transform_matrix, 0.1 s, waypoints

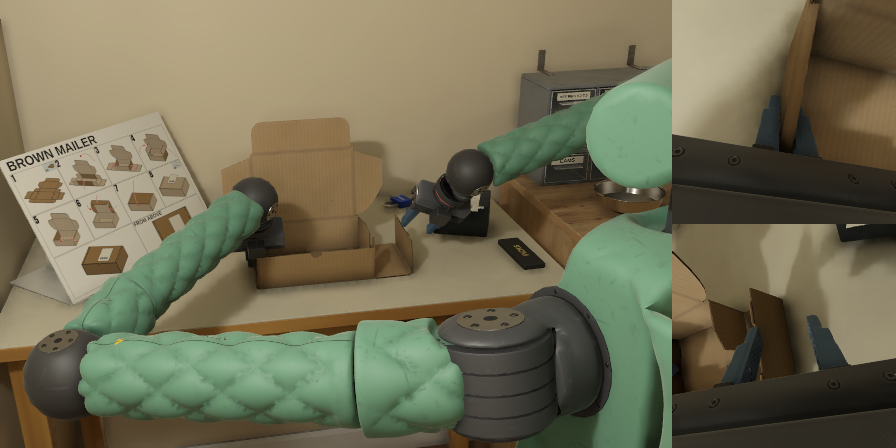R 754 -53 76, 68 12 -73, -24 -90 -37, 48. L 839 280 28, 54 -15 -83, -26 -97 0, 9. Camera -534 713 698, 84 -38 -38, -42 -91 -2
right matrix: 0.694 -0.241 0.678 0.754 -0.427 -0.897 0.118 -0.053 0.580 -0.371 -0.725 0.076; gripper: 0.048
left matrix: 0.799 -0.262 0.541 0.839 -0.217 -0.965 -0.147 0.280 0.561 0.000 -0.828 0.028; gripper: 0.009

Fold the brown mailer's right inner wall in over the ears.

right matrix: 0.696 -0.241 0.676 0.754 -0.424 -0.898 0.116 -0.052 0.580 -0.367 -0.727 0.076; gripper: 0.033
left matrix: 0.795 -0.260 0.548 0.839 -0.214 -0.966 -0.149 0.280 0.568 0.001 -0.823 0.027
